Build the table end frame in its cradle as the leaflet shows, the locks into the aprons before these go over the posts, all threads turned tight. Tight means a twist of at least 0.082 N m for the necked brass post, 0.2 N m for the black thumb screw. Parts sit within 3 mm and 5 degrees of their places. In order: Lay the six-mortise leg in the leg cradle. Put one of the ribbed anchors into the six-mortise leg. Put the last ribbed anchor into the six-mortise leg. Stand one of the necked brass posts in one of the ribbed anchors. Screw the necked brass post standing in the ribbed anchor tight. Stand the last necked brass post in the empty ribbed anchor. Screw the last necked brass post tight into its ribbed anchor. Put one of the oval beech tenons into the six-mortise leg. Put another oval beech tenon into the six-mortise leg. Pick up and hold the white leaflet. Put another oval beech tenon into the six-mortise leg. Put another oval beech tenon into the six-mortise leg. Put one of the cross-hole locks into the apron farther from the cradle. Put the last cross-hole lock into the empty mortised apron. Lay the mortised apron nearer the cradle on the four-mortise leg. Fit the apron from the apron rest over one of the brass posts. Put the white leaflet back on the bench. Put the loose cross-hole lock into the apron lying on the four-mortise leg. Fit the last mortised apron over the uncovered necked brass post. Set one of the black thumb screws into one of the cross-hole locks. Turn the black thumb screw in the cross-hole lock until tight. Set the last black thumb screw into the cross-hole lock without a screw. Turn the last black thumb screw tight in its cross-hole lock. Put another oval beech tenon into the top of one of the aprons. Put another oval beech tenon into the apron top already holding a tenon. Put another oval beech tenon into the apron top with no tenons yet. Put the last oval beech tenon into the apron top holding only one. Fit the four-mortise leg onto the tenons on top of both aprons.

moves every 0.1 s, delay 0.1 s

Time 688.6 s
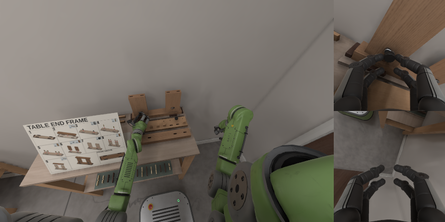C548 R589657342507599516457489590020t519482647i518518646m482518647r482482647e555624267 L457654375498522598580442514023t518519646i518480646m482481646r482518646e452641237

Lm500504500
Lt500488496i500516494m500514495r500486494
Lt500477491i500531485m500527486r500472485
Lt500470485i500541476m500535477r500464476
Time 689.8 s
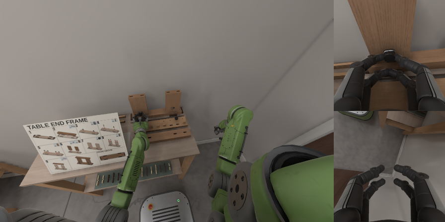C548 R589657342507599516457489590020t519482647i518518646m482518647r482482647e555624267 L454655375477526594596524517018t518517646i518482646m482494642r482504641e452639240

L495495498491500552500t500476488i500535481m500522487
Re500499500 L496495498491500553500e504504508
L497494499491500553500t500477489i500534483m500521488r500479488
L498493499491500552500
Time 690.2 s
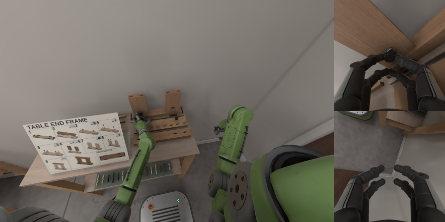C548 R589657342507599516457489590020t519482647i518518646m482518647r482482647e555623267 L451652374461516591553584508018t518517646i518482646m482494642r482504642e454639243

L499493499491500552500
L500495499493500541500i500533483m500520488r500480488
L500497499497500521500
hold
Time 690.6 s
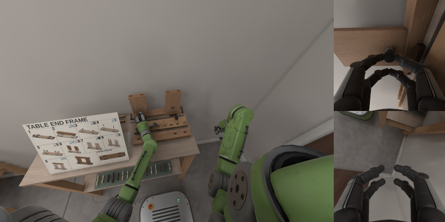C548 R589657342507599516457489590020t519482647i518518646m482518647r482482647e555623267 L451649374456499590492600497018t518517646i518482646m482494642r482504642e455639245

L500499499500500500500
Lt500478490m500519489r500481489
hold
L500499499500500499500t500488496i500517494m500510495r500490495
L500499499500500498500t500499500i500500501m500501500r500499500
L500500499501500496500t500501500i500499500m500499500r500501500
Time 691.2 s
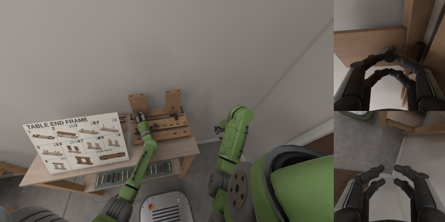C548 R589657342507599516457489590020t519482647i518518646m482518647r482482647e555623267 L451649374456499590491600497019t518517646i518482646m482494642r482504642e455639245

L500500499502500493500t500501499i500499500m500499500r500501500
L500501499501500482500t500501499i500498499m500499499r500502499
L499502499501499466500t500502500i500498500m500498500r500502500
L500503499502498454500t500503500i500497500m500497500r500503500
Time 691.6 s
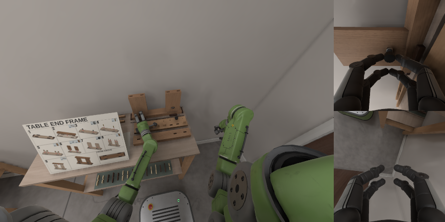C548 R589657342507599516457489590020t519482647i518518646m482518647r482482647e555623267 L451650374456503590504600498024t518520646i518480646m482492643r482507642e455639245

L502503499504497449500i500499500
L503503498506497449500m500496501r500504501
L503503499507496449500t500499500m500492502r500509502
L504504499508496450500t500499500i500499500m500491503r500511503
